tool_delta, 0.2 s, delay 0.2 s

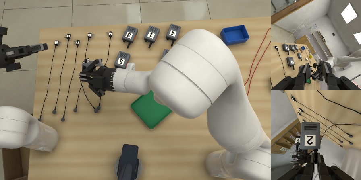R -167 746 307, -83 47 29, 4 58 -82, 7. L -322 695 388, 97 -9 21, 3 -86 -51, 37. Camera 922, 0 95 33, 100 0 0

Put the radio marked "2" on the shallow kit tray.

R525520476482527498493 L506510483499500500500
